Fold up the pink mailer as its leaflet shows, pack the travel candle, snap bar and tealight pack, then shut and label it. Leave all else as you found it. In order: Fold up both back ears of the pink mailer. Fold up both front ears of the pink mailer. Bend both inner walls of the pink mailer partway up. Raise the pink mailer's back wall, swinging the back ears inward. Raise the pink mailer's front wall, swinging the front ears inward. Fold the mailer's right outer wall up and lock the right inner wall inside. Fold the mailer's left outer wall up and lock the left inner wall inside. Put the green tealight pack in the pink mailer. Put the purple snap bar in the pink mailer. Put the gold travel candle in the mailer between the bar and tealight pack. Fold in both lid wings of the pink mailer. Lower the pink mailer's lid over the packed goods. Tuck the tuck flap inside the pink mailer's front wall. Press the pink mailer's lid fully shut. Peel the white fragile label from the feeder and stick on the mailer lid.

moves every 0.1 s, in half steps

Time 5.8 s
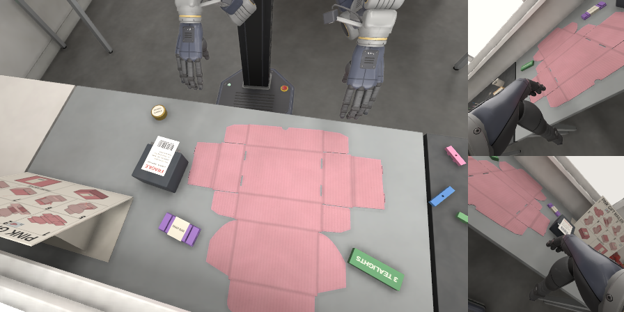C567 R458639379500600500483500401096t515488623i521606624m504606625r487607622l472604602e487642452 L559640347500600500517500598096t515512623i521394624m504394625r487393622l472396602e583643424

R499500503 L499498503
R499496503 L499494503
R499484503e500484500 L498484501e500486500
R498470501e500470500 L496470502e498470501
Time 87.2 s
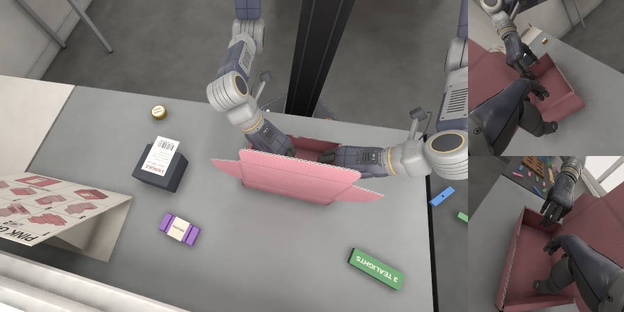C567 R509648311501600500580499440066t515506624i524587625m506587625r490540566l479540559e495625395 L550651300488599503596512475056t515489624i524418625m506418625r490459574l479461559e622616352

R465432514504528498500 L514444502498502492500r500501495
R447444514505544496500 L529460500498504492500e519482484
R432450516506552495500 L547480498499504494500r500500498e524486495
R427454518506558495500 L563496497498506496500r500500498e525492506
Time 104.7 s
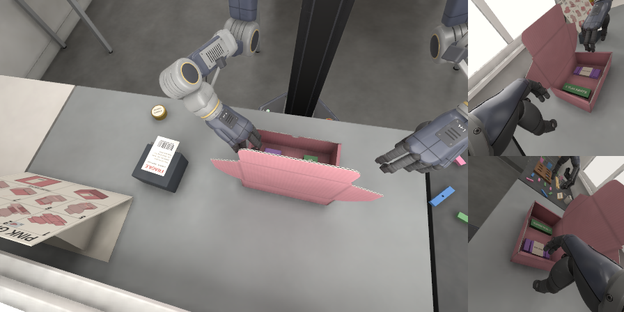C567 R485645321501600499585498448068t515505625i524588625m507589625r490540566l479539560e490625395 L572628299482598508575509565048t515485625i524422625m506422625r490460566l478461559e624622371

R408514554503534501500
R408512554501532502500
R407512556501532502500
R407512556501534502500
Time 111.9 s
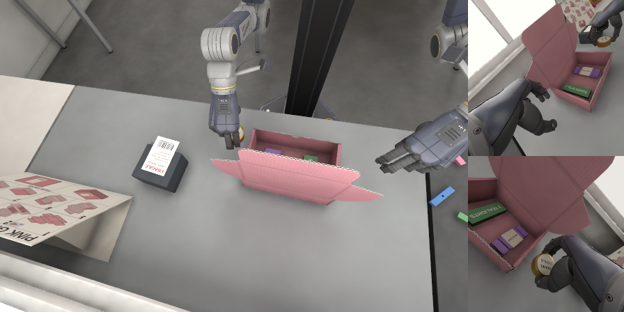C567 R485645324499600500495500400046t515514624i524576625m506575625r490542556l478541551e499628418 L572628299482598508575509565048t515485625i524422625m506422625r490460566l478461559e624622370

R589494454499506498500
R589494454499504498500
R589494454500504500500
R589492454500506500500
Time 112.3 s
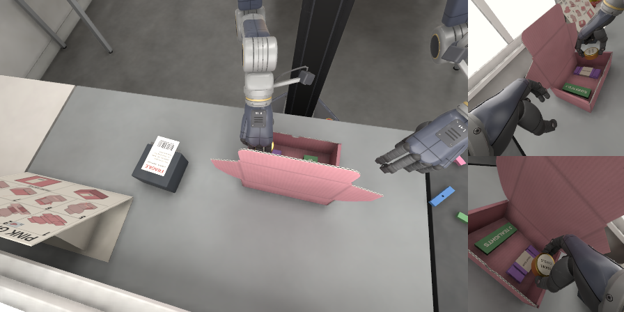C567 R505644313500600500492500400046t515514624i524576625m506575625r490542556l478541551e496627408 L572628299482598508575509565048t515485625i524422625m506422625r490460566l478461559e624622370

R589492454499506498500
R584494459499504498500
R553496476
R516496492498502501500
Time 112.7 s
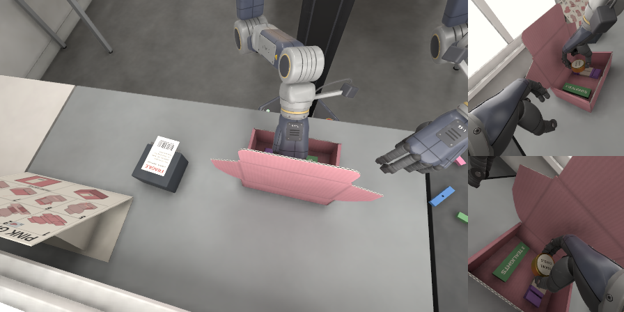C567 R522643304500600500489500401046t515514624i524576625m507575625r490542556l478541551e497625396 L572628298482598508575509565048t515485625i524422625m506422625r490460566l478461559e624622370

hold
hold
hold
hold
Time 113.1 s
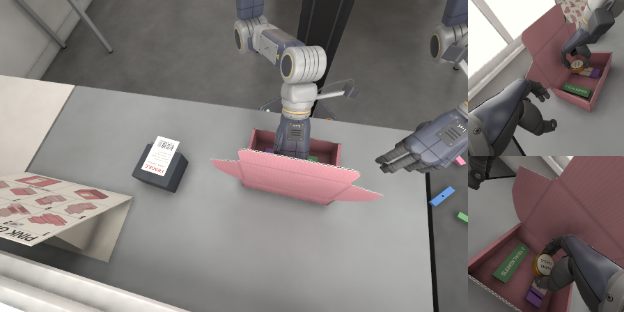C567 R521643304499600500488500401046t515514624i524576625m507575625r490542556l478541551e497625396 L572628299482598508575509565048t515485625i524422625m506422625r490460566l478461559e624622371

R497500503
Rt502514499r500501500
hold
hold
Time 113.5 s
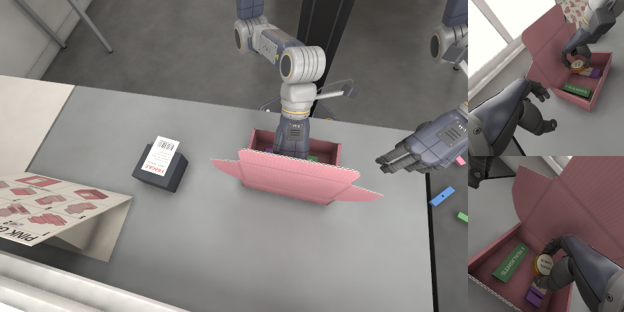C567 R521643304500600500488500401046t516514625i524576625m506575625r490543556l478541551e497626396 L572628299482598508575509565048t515485625i524422625m506422625r490460566l478461559e624622371

R497538497
R495578494
R497590497
R498582501t500514498
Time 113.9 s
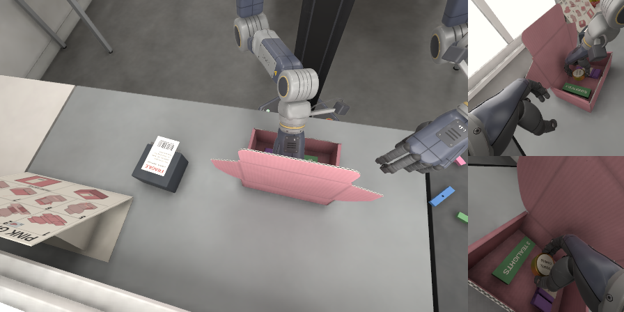C567 R521659303499600500488500401046t516514625i524576625m506575625r490543556l478541551e497626400 L572628299482598508575509565048t515485625i524422625m506422625r490460566l478461559e624622370

R499562503
R499540503
R499520503
hold
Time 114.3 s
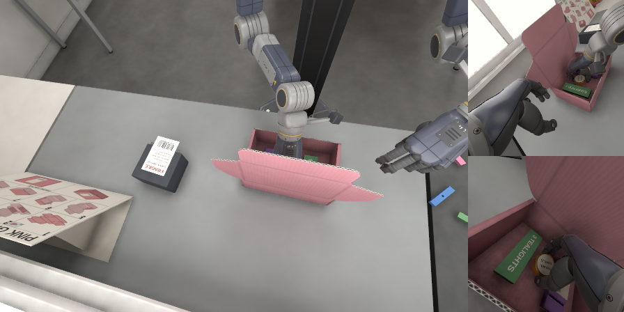C567 R521667303500600500488500401046t516514625i524576625m506575625r490543556l478541551e497627403 L572628299482598508575509565048t515485625i524422625m506422625r490460566l478461559e624622370

hold
hold
hold
Rt500507499i500496499m500497499
Rt500501500i500499500m500499500
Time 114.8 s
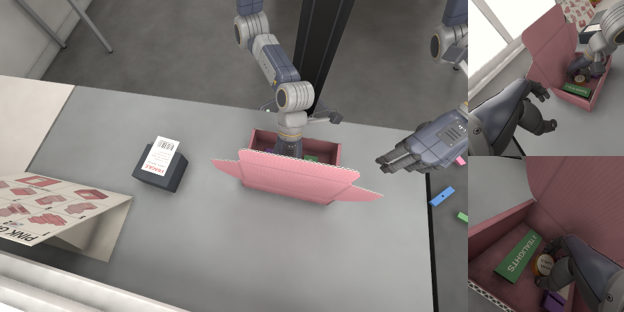C567 R521667303500600500488500401047t516514625i524576625m507575625r490543556l478541551e497627403 L572628299482598508575509565048t515485625i524422625m506422625r490460566l478461559e624622370

Rt500499500i500502500m500502500
Rt500498500i500503500m500503500
Rt500497500i500504500m500504500
Rt500496500i500505500m500505500r500499502l500499501
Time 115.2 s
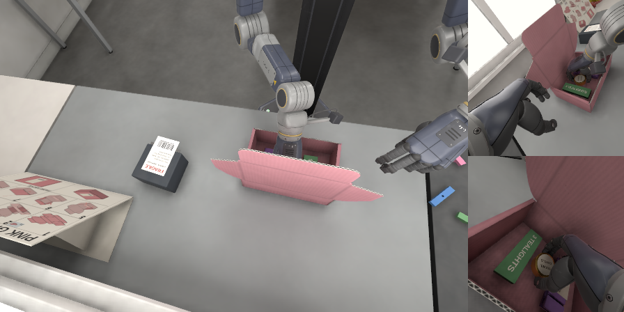C567 R521667303500600500488500401054t516511625i524580625m507579625r490543556l478541551e497627403 L572628299482598508575509565048t515485625i524422625m506422625r490460566l478461559e624622370

Rt500499500r500500504l500499504
Rr500499504l500499503
Rm500501500l501499505
Rr500497504
